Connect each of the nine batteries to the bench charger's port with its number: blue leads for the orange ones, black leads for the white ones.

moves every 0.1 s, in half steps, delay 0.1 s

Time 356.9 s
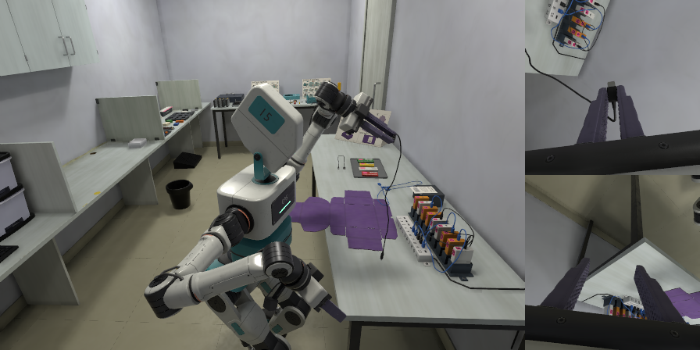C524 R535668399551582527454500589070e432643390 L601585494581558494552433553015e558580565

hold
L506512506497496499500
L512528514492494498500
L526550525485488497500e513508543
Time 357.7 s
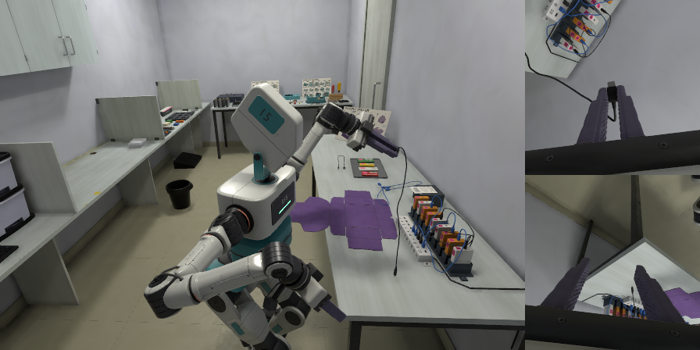C524 R535668399551582527454500589070e432643390 L610604504584554497540442571015e563584576

L549606553476478498500
L550606552477480500500
L550606552478482499500e531552549
L550608552478484499500e526556550
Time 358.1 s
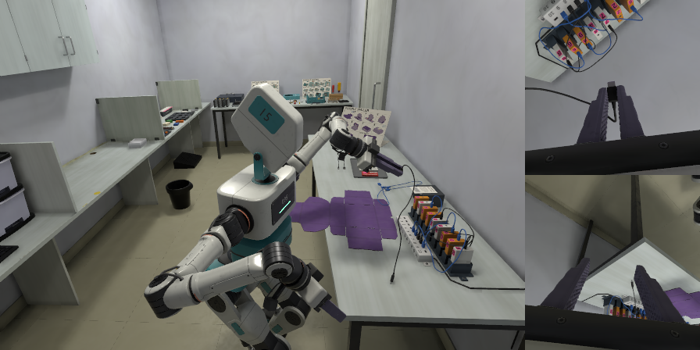C524 R535668399551582527454500589070e432643390 L621628515586552501526457586015e572595588

L550606552479486500500e527562551
L549606550480488502500
L549608550480490502500
L549608550479492503500
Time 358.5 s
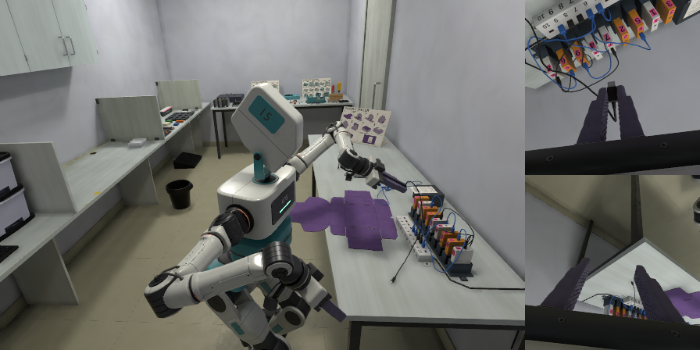C524 R535668399551582527454500589070e432642390 L634654528586552501515473595015e579613602

L548608548478492506500
L546610548479492507500
L546608545479494507500
L542598541482496508500
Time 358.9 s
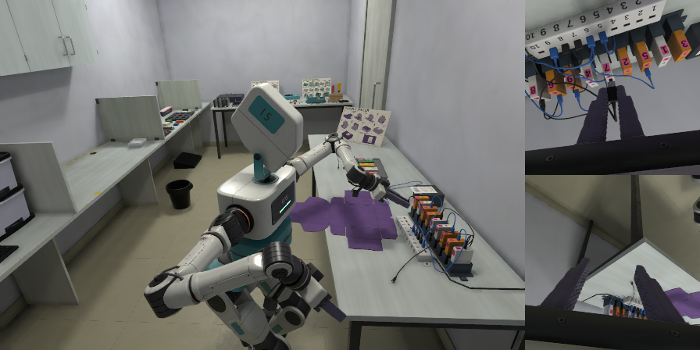C524 R535668399551582527454500589070e432642390 L643676537583555498511487599015e579626611

L536584535483496507500
L525558523487498505500
L514536513491500505500
L507516505
